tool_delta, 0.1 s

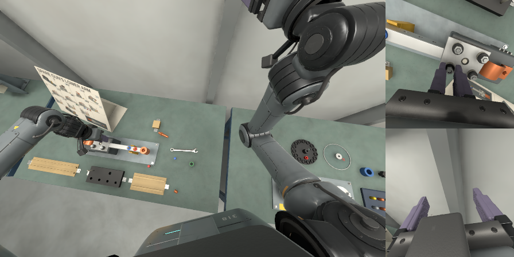R 154 158 369, -21 14 97, 98 0 21, 94. L -481 675 159, 0 100 0, -100 0 -1, 19. Base. Camera 826, 0 95 31, 100 0 0

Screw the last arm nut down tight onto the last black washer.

R500500500 L500500500500500443500 B500500500
